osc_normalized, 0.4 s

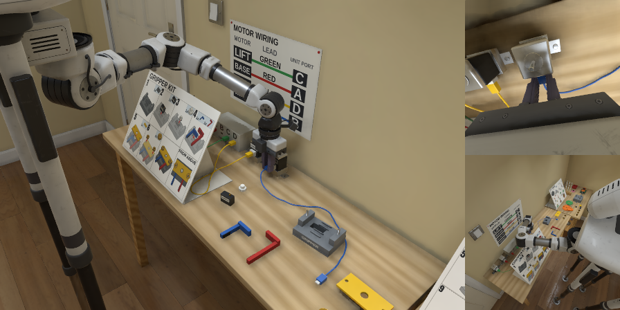R 735 -177 40, 1 0 -100, -1 -100 0, 15. Base. Camera 10 -909 766, 52 65 -55, 78 -62 0

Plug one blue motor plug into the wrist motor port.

[0.000, 0.000, 0.000, 0.000, 0.000, 0.000, 0.46, 0.000, 0.000, 0.000]
